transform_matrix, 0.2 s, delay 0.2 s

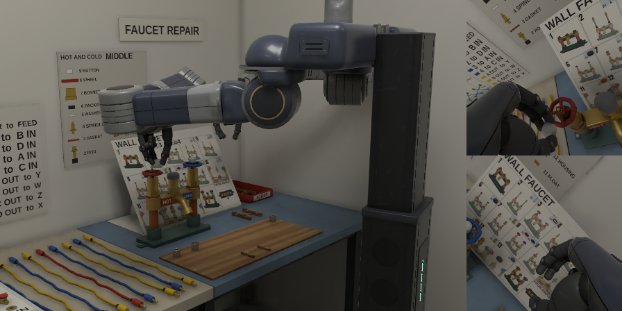R 491 -304 1091, 0 0 -100, 100 4 0, 30, tips 15 24 124, 24 69 125, 7 69 125, -10 40 66, -22 39 60. L 524 11 1067, -1 0 -100, -100 -4 1, 13, tips 15 -32 124, 23 -61 125, 6 -59 125, -10 -43 58, -22 -41 52. Base. Camera -394 1158 1380, 50 -84 -20, -86 -51 0
right matrix: -0.040 0.999 0.003 0.491 0.999 0.040 0.003 -0.304 0.003 0.003 -1.000 1.091; gripper: 0.030; thumb: 0.015 0.024 0.124; index: 0.024 0.069 0.125; middle: 0.007 0.069 0.125; ring: -0.010 0.040 0.066; little: -0.022 0.039 0.060
left matrix: 0.037 -0.999 -0.006 0.524 -0.999 -0.037 -0.001 0.011 0.001 0.006 -1.000 1.067; gripper: 0.013; thumb: 0.015 -0.032 0.124; index: 0.023 -0.061 0.125; middle: 0.006 -0.059 0.125; ring: -0.010 -0.043 0.058; little: -0.022 -0.041 0.052
base: 0.000 0.000 0.000

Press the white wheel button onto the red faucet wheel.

right matrix: -0.040 0.999 0.003 0.491 0.999 0.040 0.004 -0.304 0.003 0.003 -1.000 1.091; index: 0.024 0.068 0.125; ring: -0.010 0.040 0.065; little: -0.021 0.040 0.059
left matrix: 0.037 -0.999 -0.002 0.558 -0.999 -0.037 -0.004 -0.007 0.003 0.002 -1.000 1.069; gripper: 0.000; thumb: 0.015 -0.038 0.122; index: 0.023 -0.058 0.124; middle: 0.006 -0.055 0.124; ring: -0.010 -0.043 0.057
